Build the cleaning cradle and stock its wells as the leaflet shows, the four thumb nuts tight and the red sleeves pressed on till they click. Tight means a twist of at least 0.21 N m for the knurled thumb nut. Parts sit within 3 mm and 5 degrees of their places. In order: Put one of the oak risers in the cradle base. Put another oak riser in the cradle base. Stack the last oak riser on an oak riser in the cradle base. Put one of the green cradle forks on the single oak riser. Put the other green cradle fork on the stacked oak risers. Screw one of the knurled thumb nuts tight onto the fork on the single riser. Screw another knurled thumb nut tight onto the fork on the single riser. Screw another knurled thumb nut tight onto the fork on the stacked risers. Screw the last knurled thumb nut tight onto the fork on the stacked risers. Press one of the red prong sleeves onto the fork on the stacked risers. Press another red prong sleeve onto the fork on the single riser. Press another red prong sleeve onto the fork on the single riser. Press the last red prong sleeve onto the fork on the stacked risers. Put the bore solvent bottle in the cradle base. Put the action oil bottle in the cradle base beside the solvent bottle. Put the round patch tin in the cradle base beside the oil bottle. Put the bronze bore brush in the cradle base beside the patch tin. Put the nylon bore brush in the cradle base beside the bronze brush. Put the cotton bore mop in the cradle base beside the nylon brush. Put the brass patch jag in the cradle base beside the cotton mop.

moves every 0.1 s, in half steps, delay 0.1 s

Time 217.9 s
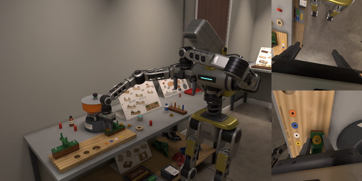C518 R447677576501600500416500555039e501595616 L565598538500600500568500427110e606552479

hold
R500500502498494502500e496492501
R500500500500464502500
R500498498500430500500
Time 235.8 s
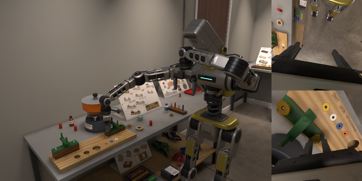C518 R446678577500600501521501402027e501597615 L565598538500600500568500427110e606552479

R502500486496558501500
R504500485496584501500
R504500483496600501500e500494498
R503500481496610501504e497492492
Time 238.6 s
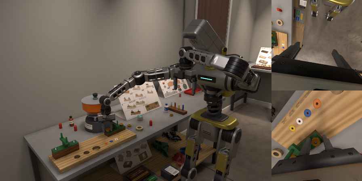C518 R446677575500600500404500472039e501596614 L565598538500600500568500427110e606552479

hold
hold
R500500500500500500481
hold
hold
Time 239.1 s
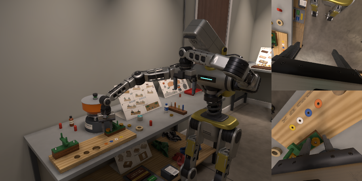C518 R446677575500600500404500470037e501596614 L565598538500600500568500427110e606552479

hold
hold
R492500497498514502500
R492500497498534502500
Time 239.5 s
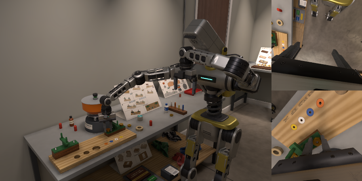C518 R447677575501600500403501474027e501596614 L565598538500600500568500427110e606552479

R492500497498544502500
R492500497500546502500
R494500497500534502500
hold
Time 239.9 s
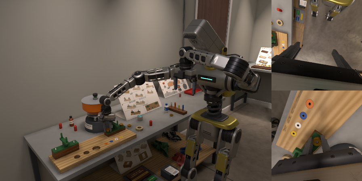C518 R447677575501600500400501502027e501596614 L565598538500600500568500427110e606552479

hold
R494500497498502502500
R494500497498504502500
R494500499498508502500
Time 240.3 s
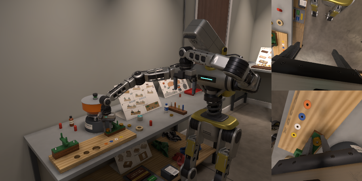C518 R447677575501600500400501505027e501596614 L565598538500600500568500427110e606552479

R496500499498508502500
R496500499500508502500
R496500499500510502500
R496500499498510502500
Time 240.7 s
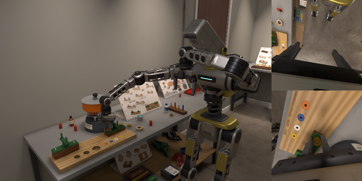C518 R447677575501600500401501511027e501596614 L565598538500600500568500427110e606552479

R496500499498508502500
R496500501500508502500
R496500501500510502500
R496500501500510502500
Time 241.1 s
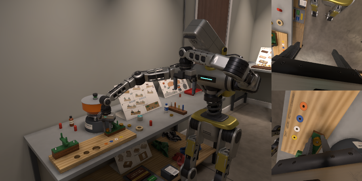C518 R447677575501600500402501518027e501596614 L565598538500600500568500427110e606552479

R496500501500508502500
R496500501500508502500
R496500501500510502500
R498500500500510502500
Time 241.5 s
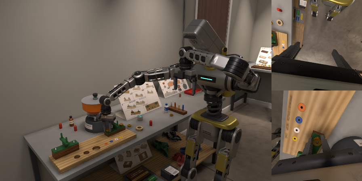C518 R447677575501600500403501524027e501596614 L565598538500600500568500427110e606552479

R498500502500510502500
R498500502500508502500e498492500
R498500502500508502500
R498500502500508502500
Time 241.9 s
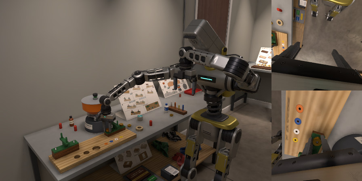C518 R447677575501600500405501530027e501596614 L565598538500600500568500427110e606552479

R498500502500510502500
R498500502500510502500
R498500502500508500500
R498500502500506500500
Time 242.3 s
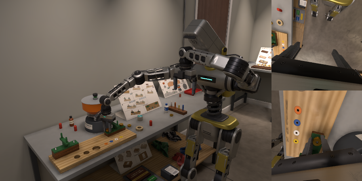C518 R446677575500600499407500537027e501595614 L565598538500600500568500427110e606552479

hold
R501500504500502500500
hold
hold
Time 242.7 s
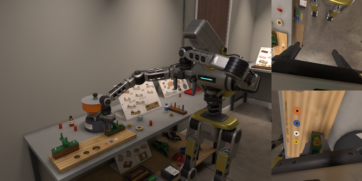C518 R446677575500600499408500539027e501595614 L565598538500600500568500427110e606552479

hold
R501500504502500500512
hold
hold
R500498498
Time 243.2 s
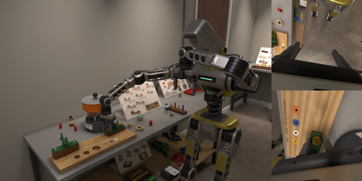C518 R446677576500600500408500539039e501595615 L565598538500600500568500427110e606552479

R500500498500496500500
R500500498500488500500
R500500500500480500500
R500500500498470500500
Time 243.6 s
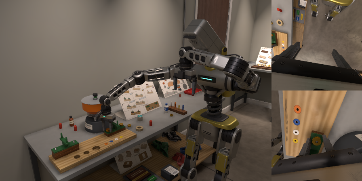C518 R446677576500600500406500533039e501595614 L565598538500600500568500427110e606552479

R500500502500464500500
R500500502500462500500
R500500500500462500500
R500500500500464500500
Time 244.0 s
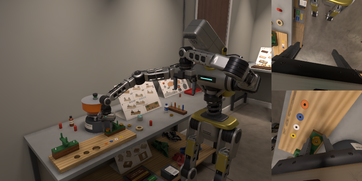C518 R446677576500600500400500507039e501596615 L565598538500600500568500427110e606552479

R500500500500464500500
R500500502500462500500
R500500502500462500500
R500500502500464500500e500494500
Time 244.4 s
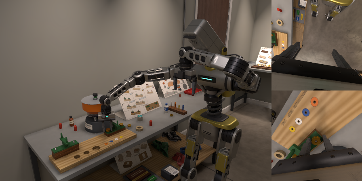C518 R446677576500600500402500478039e501596615 L565598538500600500568500427110e606552479

R502500500500464500500
R502500498500462500500
R500500500500462500500
R498500502500464500500
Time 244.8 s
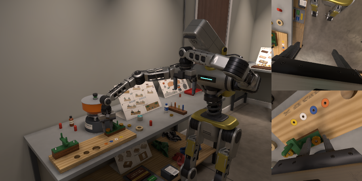C518 R447677576500600500413500451039e501596615 L565598538500600500568500427110e606552479

R500500502500464500500
R500500500500462500500
R500500500500462500500
R502500500500464500500
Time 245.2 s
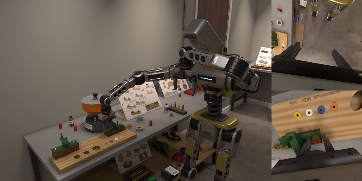C518 R446677576500600500430500429039e501596616 L565598538500600500568500427110e606552479

R502500500500464500500
R500500500500462500500
R500500502500466500500
R500500502500476500500
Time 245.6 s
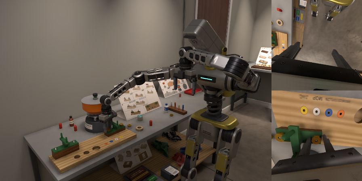C518 R447677576500600500452500412039e501596616 L565598538500600500568500427110e606552479

R500500500500486500500e500492498
R500500500500494500500
hold
hold
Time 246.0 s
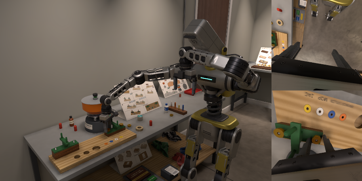C518 R447677576500600500461500408039e501596616 L565598538500600500568500427110e606552479

R500502500500500500481
hold
hold
hold
R500500498500504500500
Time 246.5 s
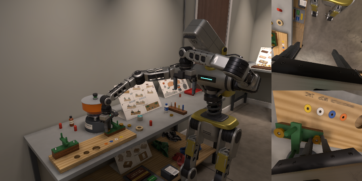C518 R447677577500600500461500408027e501596616 L565598538500600500568500427110e606552479

R500500498500520500500
R500500498500542500504
R500500498500570500500
R500500498500590500500
